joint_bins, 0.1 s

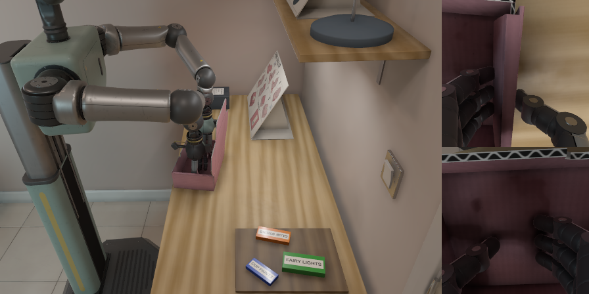R joints 85 5 -114 95 -66 -8 102, 429 19 19, 1 0 -100, 21 98 1, 37, tips 0 -26 143, 23 28 145, 0 28 145, -23 29 146. L joints 83 34 -106 103 -73 -11 54, 473 169 37, 0 2 -100, 25 97 2, 15, tips 0 4 141, 23 -29 149, 0 -29 149, -23 -30 149. Torso joints 773. Base. Camera 471 -1100 903, 4 82 -57, 100 -7 -4

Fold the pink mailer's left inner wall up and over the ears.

128 128 128 128 128 128 128 88 128 128 128 128 128 128 128 128 128 128 128 128 128 128 128 128 128 128 128 1 128 128 128 128 128 128 128 128 128 128 128 128 128 128 128 128
